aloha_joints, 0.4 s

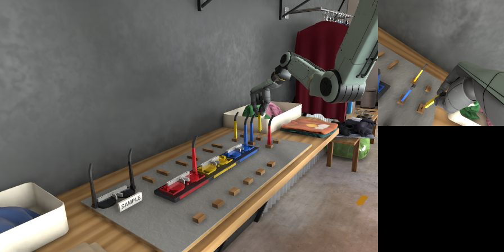R joints 22 24 83 23 -73 -37, 704 -152 149, 6 0 -100, 97 25 6, 0, tips 19 45 148, 22 68 150, 8 54 75, -13 51 67. Torso joints 774. Base. Camera -265 715 436, 86 -44 -26, -47 -88 -5
[0.387, 0.413, 1.446, 0.406, -1.281, -0.643, 0.00, 0.019, 0.045, 0.148, 0.022, 0.068, 0.150, 0.008, 0.054, 0.075, -0.013, 0.051, 0.067, 0.774, 0.000, 0.000, 0.000]

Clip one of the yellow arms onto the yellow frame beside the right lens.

[0.355, 0.276, 1.747, 0.374, -1.423, -0.552, 0.00, 0.022, 0.063, 0.142, 0.025, 0.051, 0.143, 0.008, 0.054, 0.075, -0.013, 0.051, 0.067, 0.774, 0.000, 0.000, 0.000]
